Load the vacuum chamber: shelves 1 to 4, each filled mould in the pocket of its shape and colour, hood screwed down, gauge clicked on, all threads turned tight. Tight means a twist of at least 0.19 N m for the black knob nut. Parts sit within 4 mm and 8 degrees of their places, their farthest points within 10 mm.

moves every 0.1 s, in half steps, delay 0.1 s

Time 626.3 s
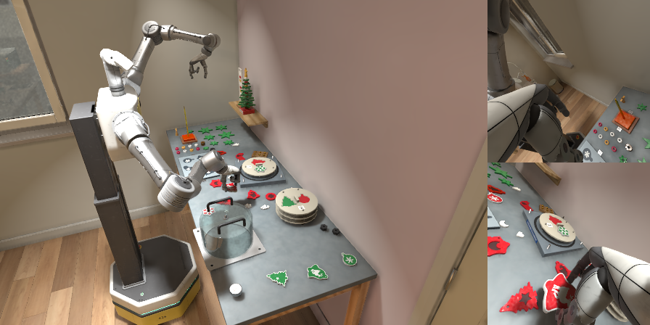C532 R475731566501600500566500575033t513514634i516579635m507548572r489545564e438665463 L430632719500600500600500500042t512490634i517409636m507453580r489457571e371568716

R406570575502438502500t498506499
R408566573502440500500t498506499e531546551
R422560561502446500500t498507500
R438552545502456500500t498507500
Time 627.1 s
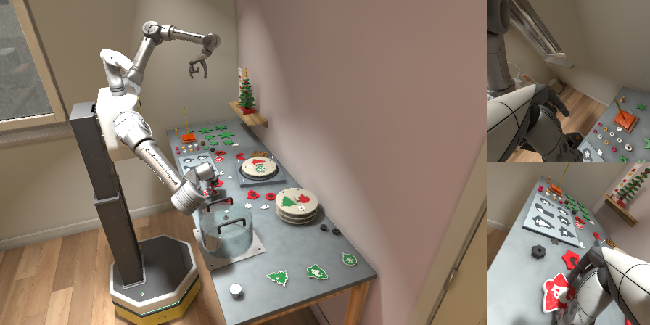C532 R450752586500600501515499599033t513514634i516579635m507548572r489545564e444679476 L430632719500600500600500500042t512490634i517409636m507453580r489457571e371568716

R498514500t499502500i500498500
Rt500499500i499500500
Ri500501500
Rt500499500
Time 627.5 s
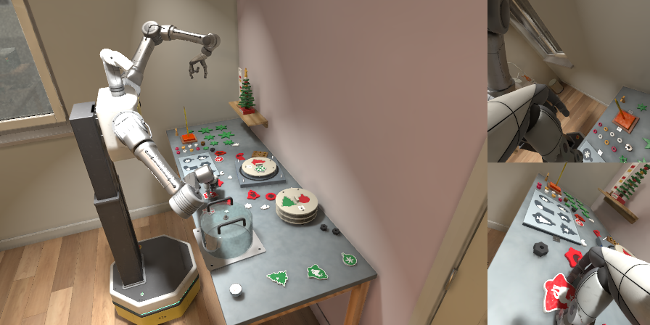C532 R450756586500600501518499598035t512513634i516580636m507548572r489545564e442682476 L430632719500600500600500500042t512490634i517409636m507453580r489457571e371568716

Rt500499500i500501500
Rt500497500i500503500
Rt499495500i500508500m500499503r500499502
Rt500497500i500509500m500499505r500499505
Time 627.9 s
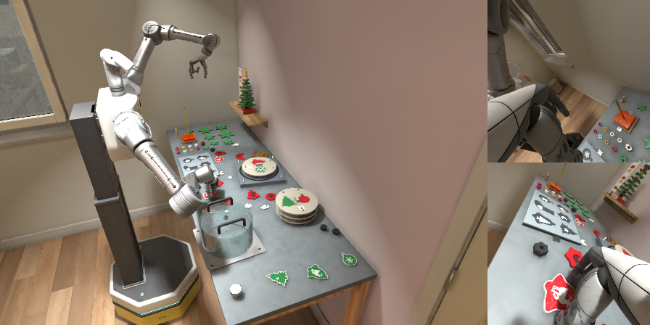C532 R450756586500600501518499598038t512511634i516583636m507548572r489545564e442682476 L430632719500600500600500500042t512490634i517409636m507453580r489457571e371568716

Rt500499500m500500506r500499505
Rt501502500m500500505r500499504
Rr500499503
Rm500500502
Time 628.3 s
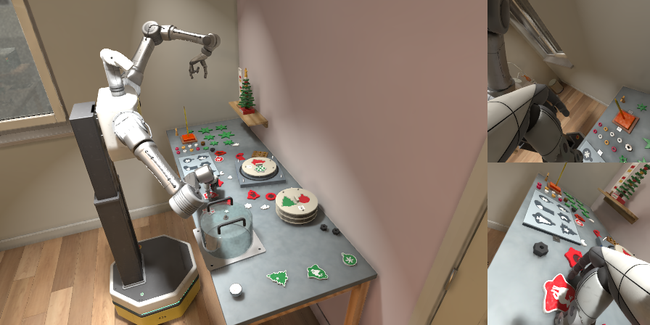C532 R450756586500600501518499598043t512510634i516591636m507547579r489544570e442682476 L430632719500600500600500500042t512490634i517409636m507453580r489457571e371568716

Rt500501500
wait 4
R500500500
hold
hold
hold
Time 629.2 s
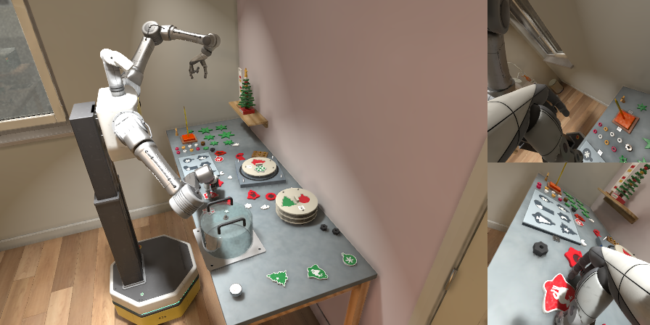C532 R450756586500600501518499598042t512511634i516591636m507547580r489543571e442682476 L430632719500600500600500500042t512490634i517409636m507453580r489457571e371568716

R498486500
R498476500498504500500t500497500i500503500
R498470500498518500500t499494500i500507500
R496472497498536500500t499492500i500508500
R494478497500556500500
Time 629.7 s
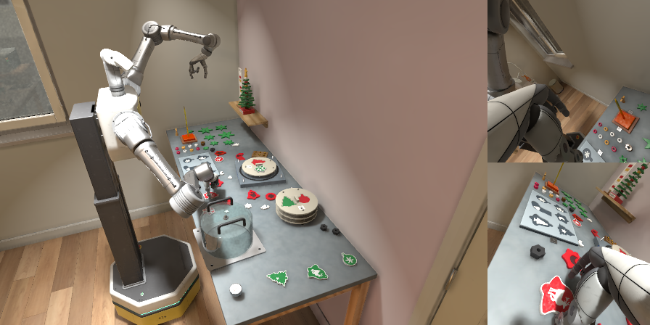C532 R450751586500600500526500597048t511507634i516596636m507547580r489543571e439684475 L430632719500600500600500500042t512490634i517409636m507453580r489457571e371568716

R495484495500568500500
R495488495500574500500e436580525
R496488497498574500500
R496488497498566498500
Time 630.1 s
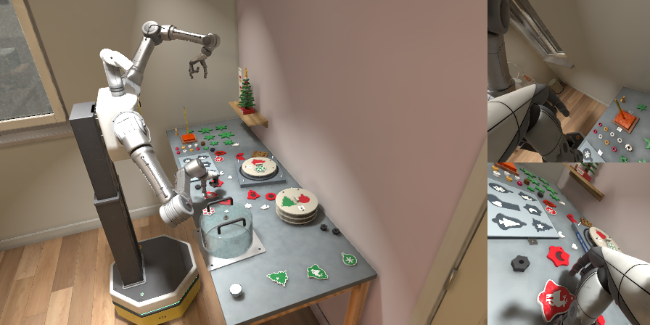C532 R449748585499600501567500575054t511503634i516599636m507547580r489543571e427699479 L429632719500600500600500500042t512490634i517409636m507453580r489457571e371568716

R496490497498556498500
R496492497498542498500
R496496497498526500500
R496498499500512500500
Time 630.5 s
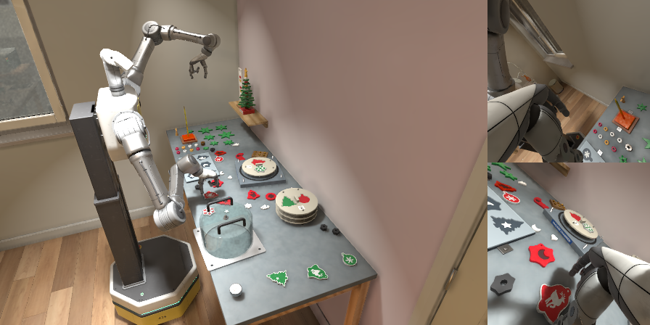C532 R449746585500600500589500546054t511503634i516599636m507547580r489543571e419709486 L430632719500600500600500500042t512490634i517409636m507453580r489457571e371568716

hold
hold
hold
R498512500498504498500
